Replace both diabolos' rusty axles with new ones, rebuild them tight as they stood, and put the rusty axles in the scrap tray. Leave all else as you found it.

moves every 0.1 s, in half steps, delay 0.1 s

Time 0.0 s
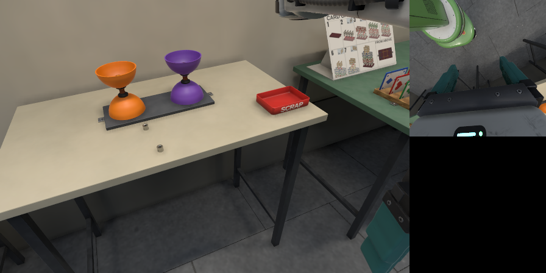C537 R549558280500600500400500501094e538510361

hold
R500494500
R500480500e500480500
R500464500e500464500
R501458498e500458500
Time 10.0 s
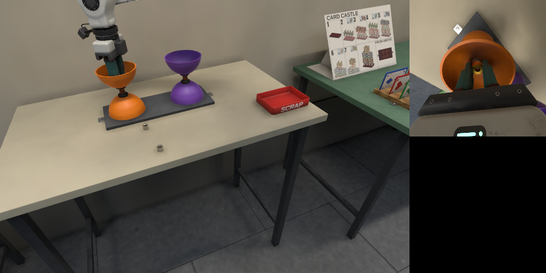C537 R426581438500600500511500599024e508510436

R500500500500394500500
R500500500500394500500
R501500498500394500500
R501500498500394500500
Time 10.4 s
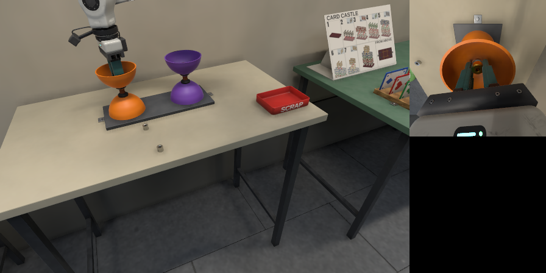C537 R426581438500600500438500578024e508508437

R501500498500394500500e500502500
R501500498500396500500
R501500498500396500500
R501500498500394500500
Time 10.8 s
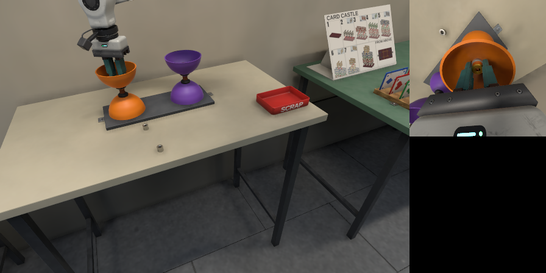C537 R426580438500600500401500512024e508508437

R501500498500394500500
R501498498500394500500
R501498498500394500500
R501498498500394500500
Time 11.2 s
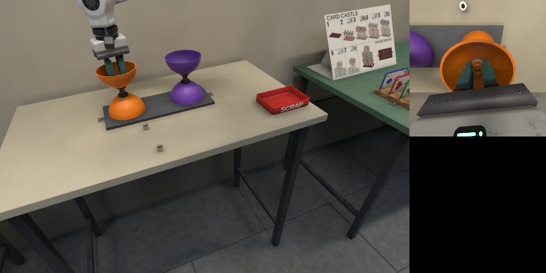C537 R426580438500600500422500438024e508506437

R501498498500402500510
R501498498500438500509
hold
R501500498498496499500
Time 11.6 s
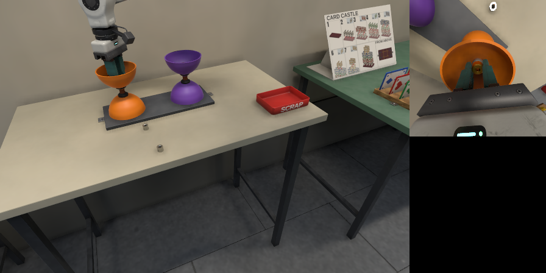C537 R426580438500600500467500405024e507505437

hold
hold
R502498501
hold
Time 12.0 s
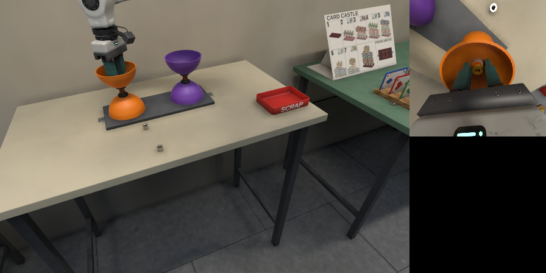C537 R426581438500600500468500405033e507506437

R500498500
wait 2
R500500500500546500500
R500500500500592500500e503510499
R500500500500612500500
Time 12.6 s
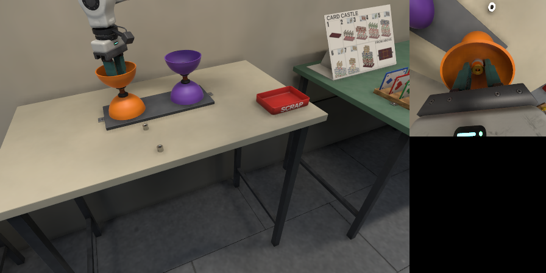C537 R426580438500600500456500410033e507506437

R502500501500612500500
R500498500500612500500
R501498498500612500500
R501498498501612498500
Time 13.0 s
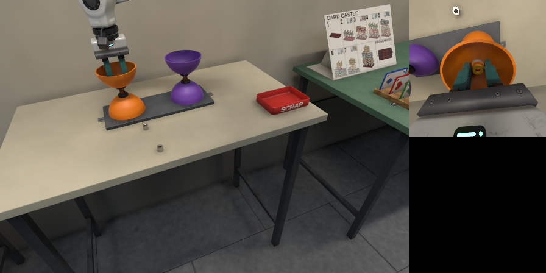C537 R426580438500600500404500472033e508507437

R502500501501612498500
R500500500500612500500
R500500500500612500500e505514498
R500498500500612500500
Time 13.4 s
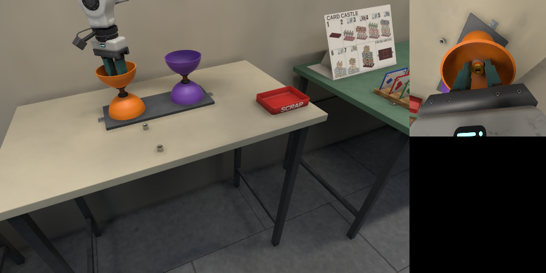C537 R426580438500600500415500552033e508508437

R500500500500612500500
R500498500500612500500
R501500498500612500500
R500500500502612501500
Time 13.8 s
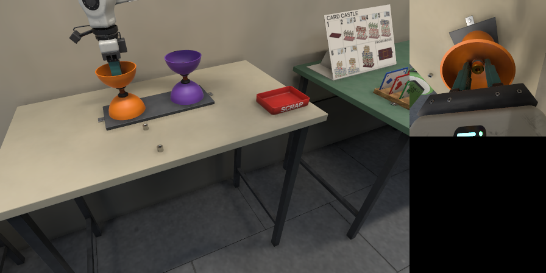C537 R426580438500600500481500598033e508510436

R500500500500612500500
R501498498500612500500
R501498498500612500500
R500500500500612500500
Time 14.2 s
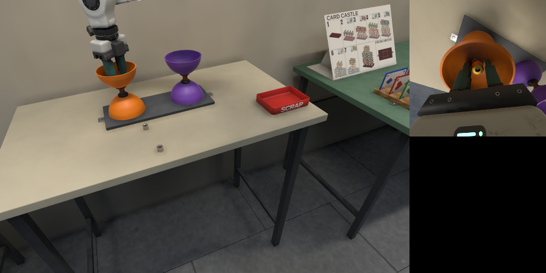C537 R426580438500600500560500580033e508511436

R500500500500612500500
R500498500500612500500e500514496
R500498500500612500500
R500500500498614499500
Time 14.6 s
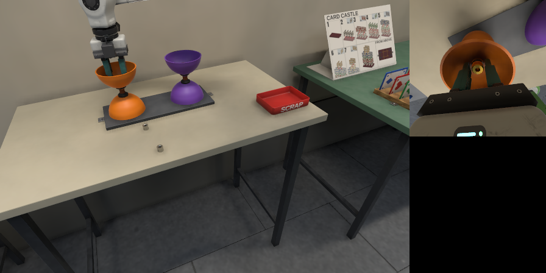C537 R426580438500600500600500510033e509513436

R500500500498612499500
R501500498500612500500
R501500498501612498500
R500500500501612498500
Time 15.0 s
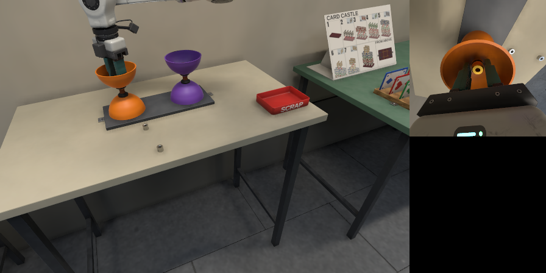C537 R426580438500600500574500432033e509515435

R500498500500604500500
R500498500500566500500
R500498500500524500500
hold
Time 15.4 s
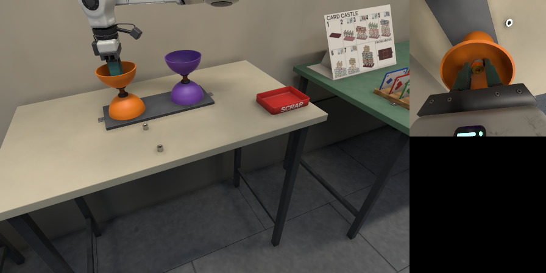C537 R426580438500600500513500401033e509517435

R501500498500500500467
hold
hold
hold
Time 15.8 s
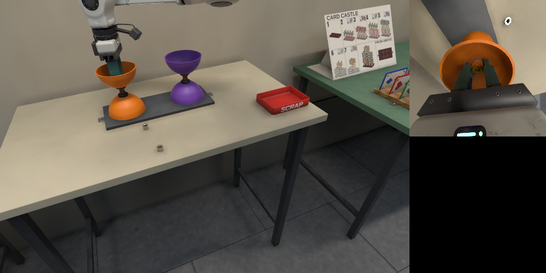C537 R426580438500600500511500401026e509517434

hold
hold
R500498500500492500500
R500498500500454500500
R500498500500412500500
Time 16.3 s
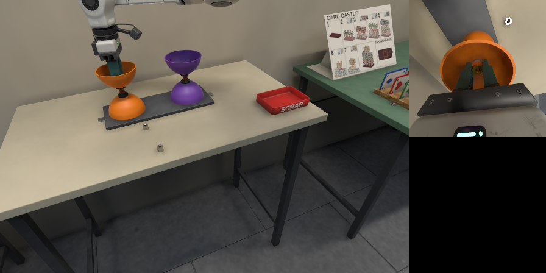C537 R426580438500600500514500401025e509517435

R501498498500392500500
R501498498500388500500
R501498498500388500500e501496503
R501498498500388500500
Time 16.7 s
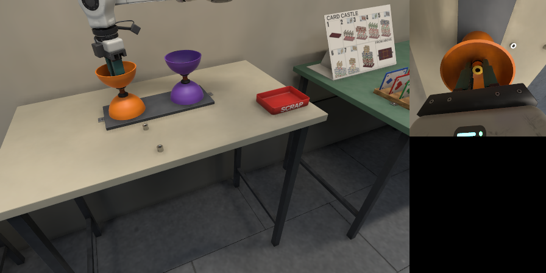C537 R426580438500600500576500435025e509514435

R501498498500388500500
R501498498500386500500
R501498498500386500500
R501498498500388500500
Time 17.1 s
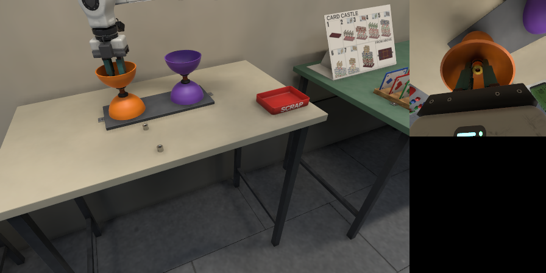C537 R426580438500600500599500513025e508513436

R501498498500388500500
R501498498500388500500
R501498498500388500500
R501498498500388500500
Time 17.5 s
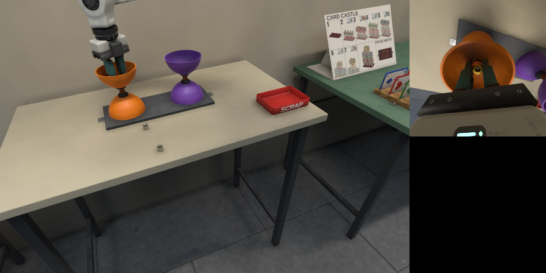C537 R426580438500600500557500582025e508510436

R501498498500388500500
R501498498500388500500e500500500
R501498498500386500500
R501498498500386500500
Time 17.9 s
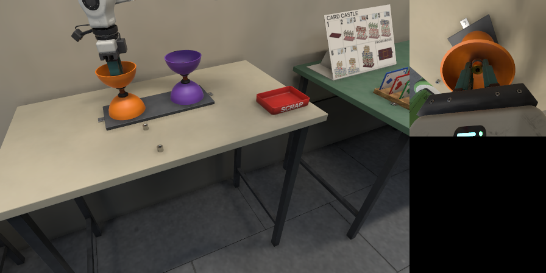C537 R426580438500600500478500598025e508509437

R501498498500388500500
R501498498500388500500
R500498500500388500500
R500498500500388500500
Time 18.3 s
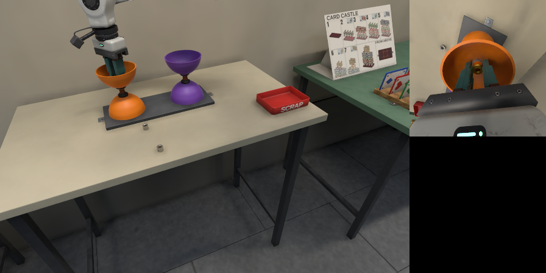C537 R426580438500600500413500549025e508508437

R500498500500388500500
R501498498500388500500
R501498498500388500500
R500498500500386500500
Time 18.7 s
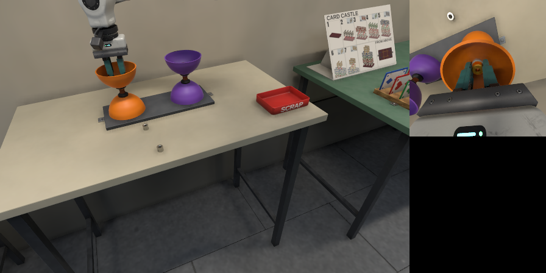C537 R426580438500600500405500468025e508506437

R500498500500386500500
R500498500500396500510
R501498498500434500508
hold
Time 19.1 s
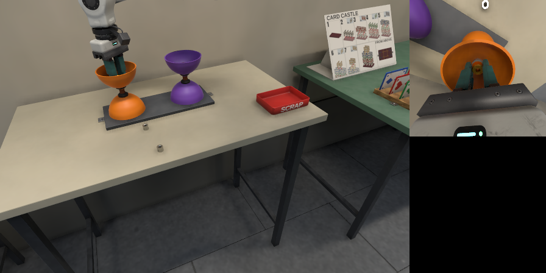C537 R426580438500600500458500409025e507505437

hold
hold
R500498500500500500500
hold
